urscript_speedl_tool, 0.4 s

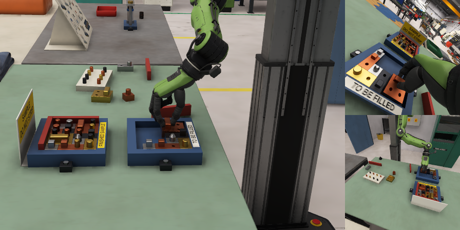R 6 506 1147, -1 100 1, -99 -1 -11, 10, tips 16 34 125, 25 59 125, 6 59 125, -10 43 56. Base. Camera 558, 1 39 92, 100 -4 0

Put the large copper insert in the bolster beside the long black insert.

speedl(in_tool([0.016, -0.014, 0.004, 0.03, 0.02, -0.01]), a=5)
rq_move(255)
set_thumb([0.000, 0.000, 0.000])
set_index([0.000, 0.000, 0.000])
set_middle([0.000, 0.000, 0.000])
set_ring([0.000, 0.000, 0.000])
set_base([0.000, 0.000, 0.000])
